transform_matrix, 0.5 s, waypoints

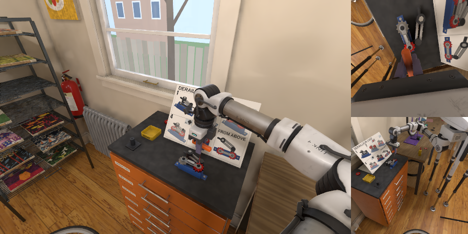R 695 -170 153, 1 0 -100, 69 -72 0, 15. Base. Head -8 33. Camera 258 -12 594, 83 -12 -55, -14 -99 0
matrix: 0.724 0.690 0.008 0.695 0.690 -0.724 0.005 -0.170 0.009 0.002 -1.000 0.153; gripper: 0.015
base: 0.000 0.000 0.000
head: -0.138 0.577

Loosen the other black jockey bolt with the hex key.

matrix: 0.921 -0.389 0.010 0.695 -0.389 -0.921 0.003 -0.172 0.008 -0.006 -1.000 0.153; gripper: 0.000
base: -0.001 0.000 0.000
